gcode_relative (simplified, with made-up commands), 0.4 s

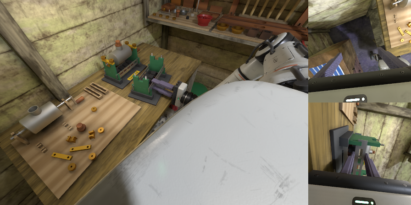R 475 -421 74, 98 20 0, -1 1 100, 34. L 466 398 295, 0 0 -100, 0 -100 0, 128. Base. Head -46 50. Camera 124 -55 528, 45 -46 -77, -72 -70 0

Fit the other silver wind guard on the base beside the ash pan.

T1 G91 G1 X-0.6 Y0.7 Z-9.7 A0.9 B0.8 C0.0 S23.3
